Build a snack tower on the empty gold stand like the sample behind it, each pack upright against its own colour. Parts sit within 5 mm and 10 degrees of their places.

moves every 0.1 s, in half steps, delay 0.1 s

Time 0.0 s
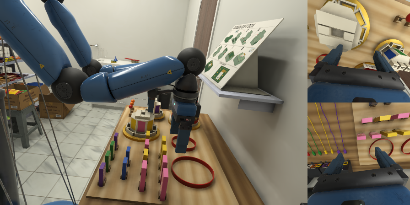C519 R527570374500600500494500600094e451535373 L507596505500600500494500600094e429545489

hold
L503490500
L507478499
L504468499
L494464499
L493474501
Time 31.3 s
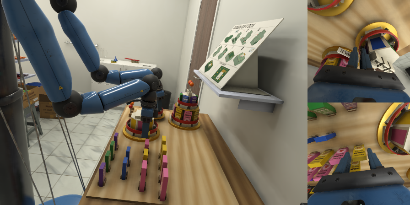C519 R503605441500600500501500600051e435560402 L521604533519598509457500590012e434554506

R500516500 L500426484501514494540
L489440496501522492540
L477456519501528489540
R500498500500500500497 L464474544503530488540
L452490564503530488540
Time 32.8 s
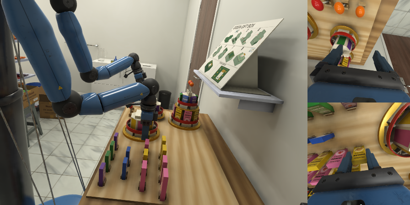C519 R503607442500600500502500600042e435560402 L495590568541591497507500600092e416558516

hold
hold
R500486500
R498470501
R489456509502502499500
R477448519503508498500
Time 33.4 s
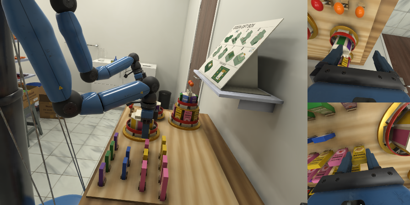C519 R503604442500600500501500600042e435560402 L495590568541591498507499600092e416558516

R456452538505518493500
R437458556508526491500
R426466564509528493500
R424474568510528497500
R425480573510530500500
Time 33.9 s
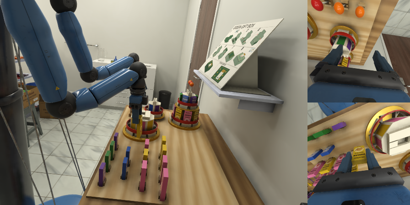C519 R488591455507600506522493597042e427561402 L495590568541591498507499600092e416558516

R426484574508530504500
R430486579507530505500
R438488586507530505500
R457490593503532507500
R478492597501534507500
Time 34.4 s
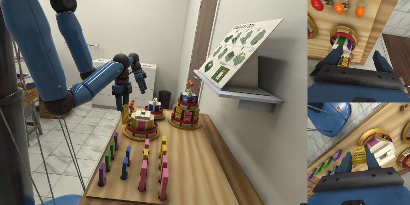C519 R469587477507599510549488586042e426560411 L495590568541591498507499600092e416558516

R507498592496534508500
R533506583492530509500
R556516570492522509500
R567524554491514507500
R553522534
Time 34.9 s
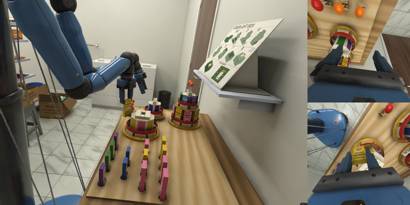C519 R474588498502600503570496572042e435551429 L495590568541591498507499600092e416558516

R533514519500502500500
R518506506
R506500501500500500500
hold
hold
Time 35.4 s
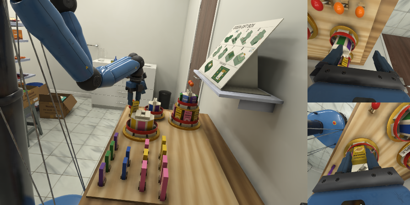C519 R483592504500600500572500569042e441545436 L495590568541591498507499600092e416558516

hold
R502510496
R503520495
R502526496
R500528497
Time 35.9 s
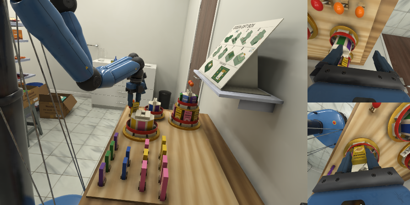C519 R483595503500600500572500569042e441545435 L495590568541591498507499600092e416558516

R500532500
R500530500
R500524500
R500516500
R500508500
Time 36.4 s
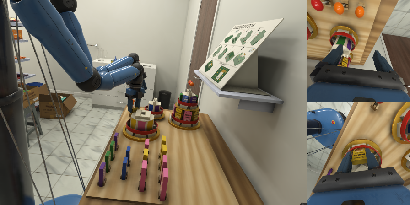C519 R483603503500600500572500569042e441545435 L495590568541591498507499600092e416558516

hold
hold
R499500498499500498508
hold
R500500500500500500500
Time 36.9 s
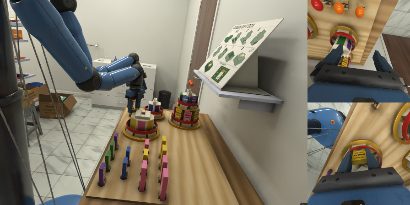C519 R483603503500600500572500569042e441545435 L495590568541591498507499600092e416558516

hold
hold
hold
R499496498
R499484498
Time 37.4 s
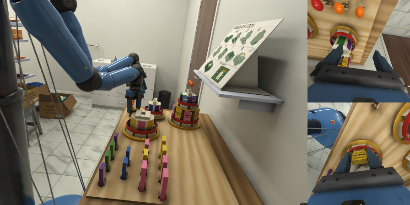C519 R483603503500600500572500569050e441545435 L495590568541591498507499600092e416558516

R500468500
R502452496500498500500
R504446486500496500500
R513460464500488500500
R521480440500476500500
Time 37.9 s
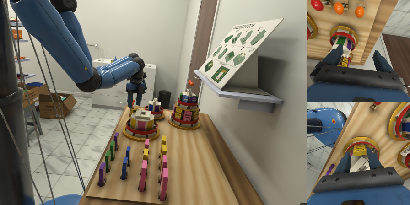C519 R485592499500600501569499573050e441547433 L495590568541591498507499600092e416558516

R528494419500468500500
R531502404500466500500
R533506397498466501500
R533508397497468500500
R533510397499468498500
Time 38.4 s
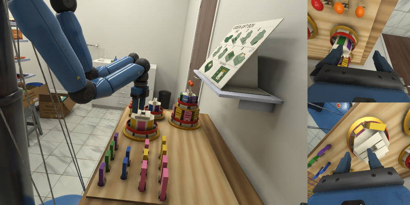C519 R492592476500600501546499589050e440553420 L495590568541591498507499600092e416558516

R533510397500470500500
R536510397498470501500
R536510397497470500500
R534510396499470498500
R533512397499472498500
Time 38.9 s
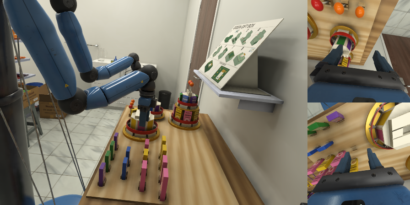C519 R501595448500600501518499598050e438558406 L495590568541591498507499600092e416558516

R534510401499478498500
R532508408498484501500
R523506433498490501500
R513506459
R507502479499500498500
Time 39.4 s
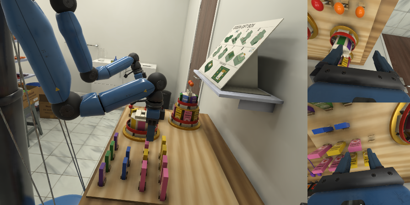C519 R509598424499600501502499600050e437560397 L495590568541591498507499600092e416558516

hold
hold
hold
hold
R501510502
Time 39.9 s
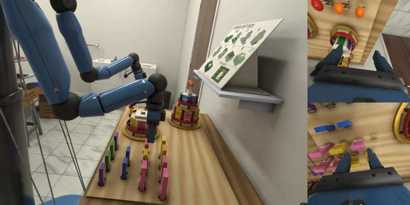C519 R509597423500600500502500600050e437560397 L495590568541591498507499600092e416558516

R500520503
R498530501
R499536498500500500497
R499532498
R500522500
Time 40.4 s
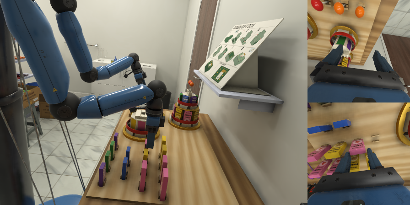C519 R509605423500600500502500600050e435560396 L495590568541591498507499600092e416558516

R500510500
R500502500499500498497
hold
R500500500500500500497
hold
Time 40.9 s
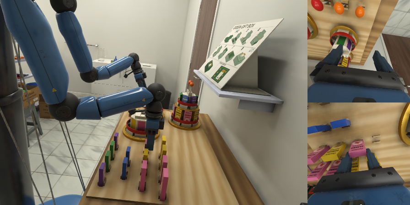C519 R509607423501600500502500600043e435560396 L495590568541591498507499600092e416558516

R500500500500500500497
R500496500
R500484500
R500468503500500500497
R504456515
R509448531
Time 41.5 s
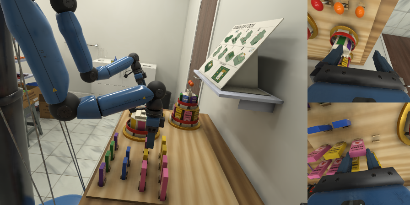C519 R509603423501600500502500600042e435560397 L495590568541591498507499600092e416558516

R519454559
R529464587
R532474600
R532480605
R531484606
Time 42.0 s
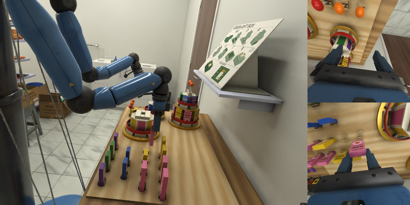C519 R515593441500600499502501600042e447555406 L495590568541591498507499600092e416558516

R528486606
R521488606503500500500
R514492607
R498502604
R487510595
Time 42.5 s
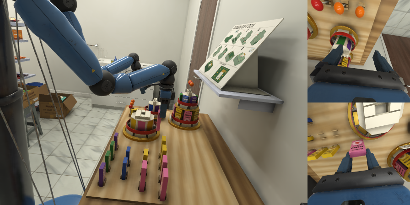C519 R522589474500600500502500600042e460540427 L495590568541591498507499600092e416558516

R485512571
R488510543
R494506518
hold
hold
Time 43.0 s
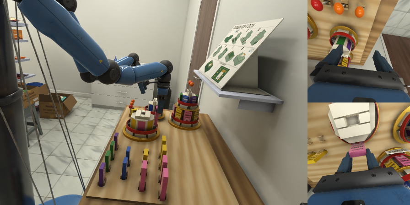C519 R519592488500600500502500600042e461535433 L495590568541591498507499600092e416558516

R499500498
hold
hold
hold
hold
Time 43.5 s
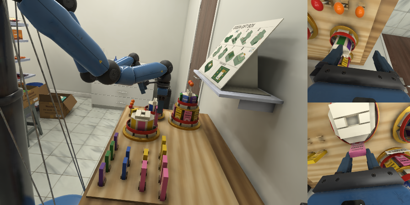C519 R519592488500600500502500600042e461536433 L495590568541591498507499600092e416558516

hold
hold
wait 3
R496508498
R495518497
R496526498
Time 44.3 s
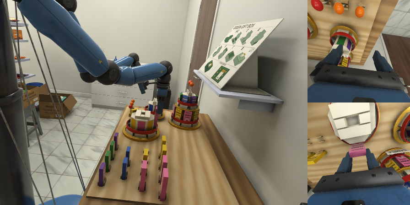C519 R519594487500600500502500600042e460536433 L495590568541591498507499600092e416558516

R497530500
R498532501
R500532500
R500524500
R500516500
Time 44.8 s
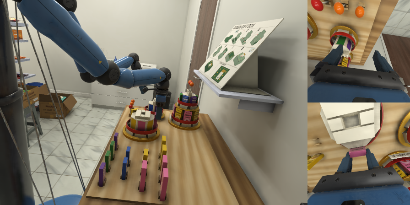C519 R519602487500600500502500600042e460536433 L495590568541591498507499600092e416558516

R500508500
hold
hold
R499500498500500500508
hold
hold
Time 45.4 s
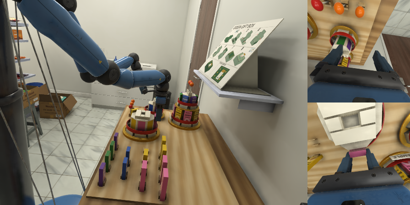C519 R519603487500600501502499600042e460536433 L495590568541591498507499600092e416558516

hold
hold
R500498500
R500492500
R500480500
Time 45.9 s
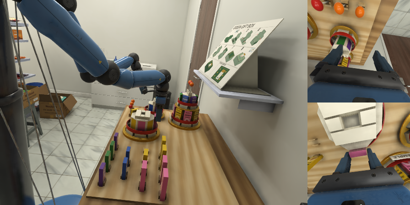C519 R519603487500600500502500600050e460536433 L495590568541591498507499600092e416558516

R500462497
R501446492
R503448478
R506460457
R510478433
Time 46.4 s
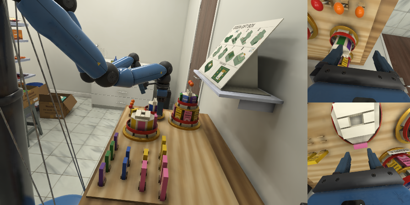C519 R519592484500600501502499600050e460538431 L495590568541591498507499600092e416558516

R514498412
R517510402
R518514401
R517518402
R515520401
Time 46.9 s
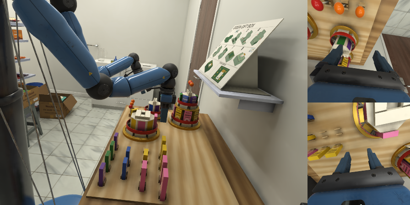C519 R524593456500600501502499600050e456548415 L495590568541591498507499600092e416558516

R516518405
R517516409
R514514425
R508510450
R504504473
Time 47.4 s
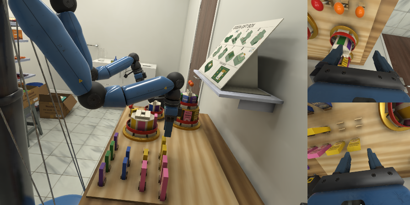C519 R527597435500600501502499600050e454552405 L495590568541591498507499600092e416558516

hold
R499500498
hold
hold
hold
R500508500
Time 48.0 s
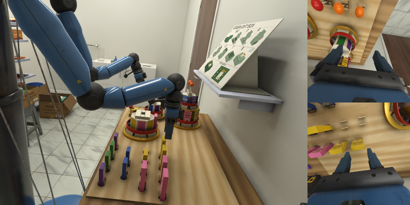C519 R528597433500600500502500600050e454552405 L495590568541591498507499600092e416558516

R500520500
R498532501
R500536500499500498497
R500532500
R500522500
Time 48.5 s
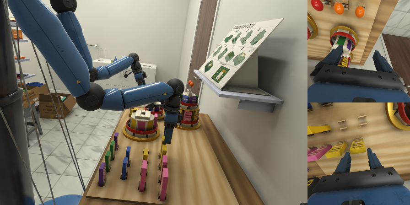C519 R528604433500600500502500600050e453552404 L495590568541591498507499600092e416558516

R500510500
hold
hold
hold
hold
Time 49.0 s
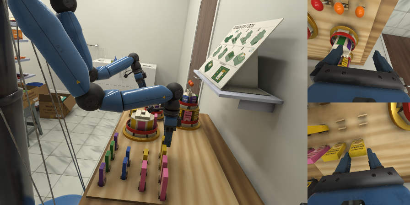C519 R528607433501600500502500600048e453552404 L495590568541591498507499600092e416558516

R499500498500500500497
hold
R500500500500500500497
hold
hold
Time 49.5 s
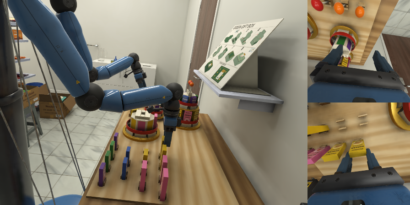C519 R528607433500600500502500600043e453552404 L495590568541591498507499600092e416558516

R500486500500500500497
R500470503
R502456512500496500500
R503450523500492500500
R509454547500482500500
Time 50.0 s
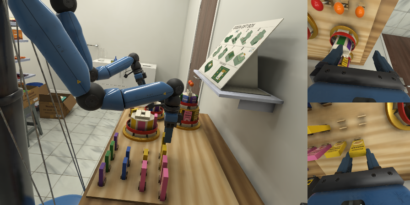C519 R528600435501600500500500600042e455551406 L495590568541591498507499600092e416558516

R514462568500472500500
R516472584500466500500
R515478593501464502500
R515480598501466502500
R516480600500466500500
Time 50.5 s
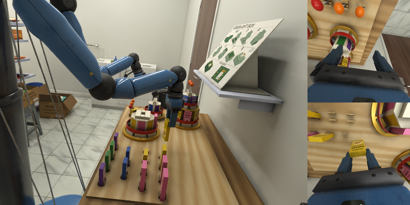C519 R532591456500600500472500596042e464541419 L495590568541591498507499600092e416558516

R510482599500466500500
R506484600502468499500
R496488601502468499500
R482490599500468500500
R460498591500472500500
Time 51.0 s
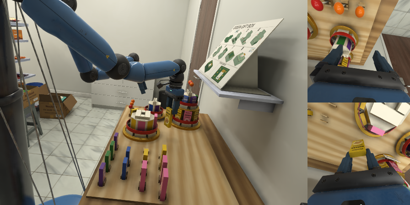C519 R533588484500600500443500582042e471523436 L495590568541591498507499600092e416558516

R440506579502478499500
R428514560502486499500
R427518543500492500500
R443516525
R464512513
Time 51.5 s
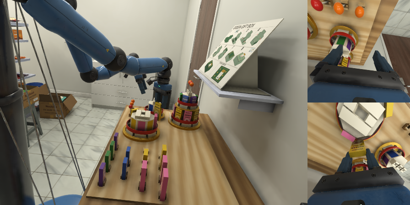C519 R516591502500600500431501572042e462526443 L495590568541591498507499600092e416558516

R484506505
R496502501
hold
hold
hold
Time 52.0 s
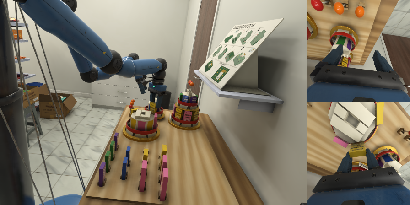C519 R513592503500600500431500573042e460527443 L495590568541591498507499600092e416558516

R498508497500498500500
R496520495
R496528495
R499530498
R500530500
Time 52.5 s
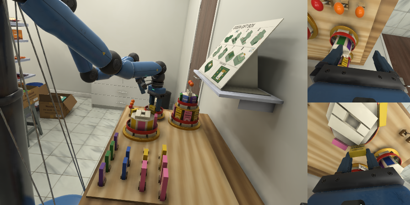C519 R513598502500600500431500572042e460527443 L495590568541591498507499600092e416558516

R500530500502500499500
R500524500
R499516498
R500508500
hold
